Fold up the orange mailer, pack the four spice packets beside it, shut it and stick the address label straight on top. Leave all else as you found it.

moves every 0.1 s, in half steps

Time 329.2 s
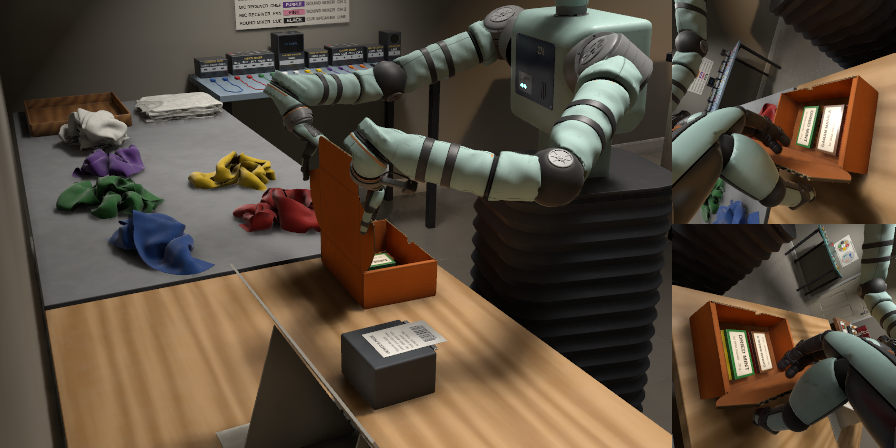C521 R486626631490598481581497441047t513509604i518569605m503569606e528587694 L510626567479598508478504402048t513491605i518430605m503430605e582593528

hold
L500498504
L500496504
hold
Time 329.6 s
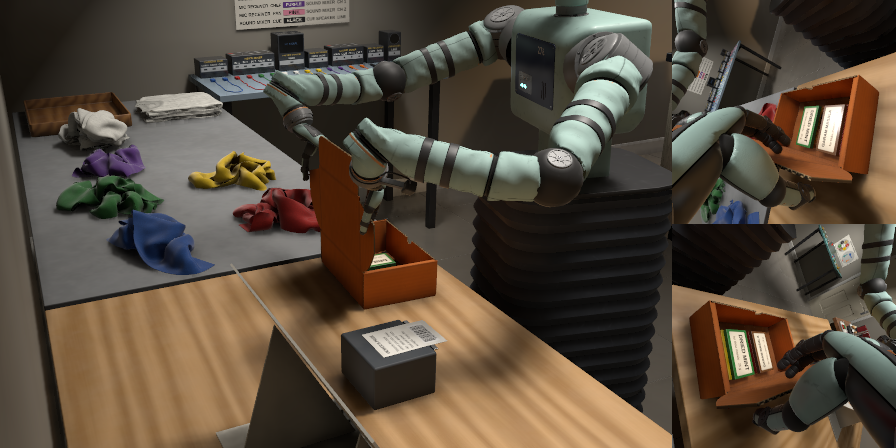C521 R486626631490598481581497441047t513509604i518569605m503569606e528587694 L510626567479598508478504402048t513491605i518430605m503430605e581593528

hold
hold
Rt500506500i500495500m500495500 L502498501t500495500i500505500m500505500
L501498498
R502496505i500495500m500495500 L504496497t500495500i500505500m500505500e497506505
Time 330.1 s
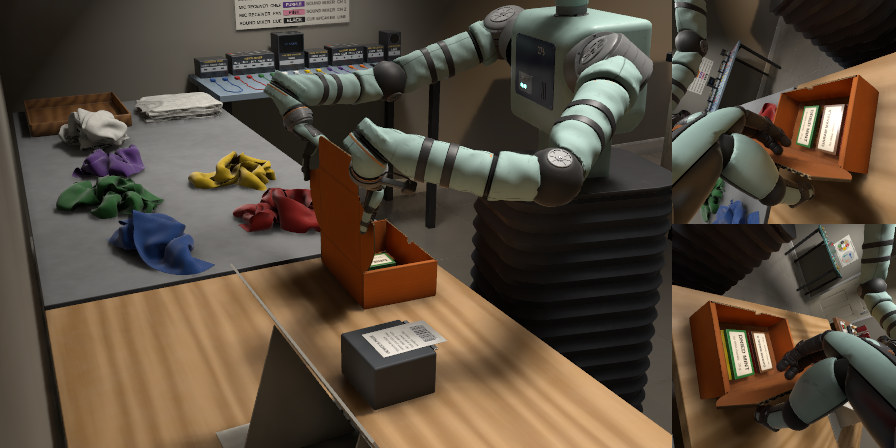C521 R486626631490598481581497441040t513513604i518566605m503566606e528587694 L510626566479598508478504402041t513488605i518434605m503433605e581593528

R501496507t500504500i500495500m500494500 L504496497t500496500i500505500m500505500
Rt500504500i500495500m500494500 L503496499t500496500i500505500m500505500
R502498505t500504500i500495500m500494500 Lt500496500i500505500m500505500
R502498505t500504500i500495500m500494500 L503496499t500496500i500505500m500499500
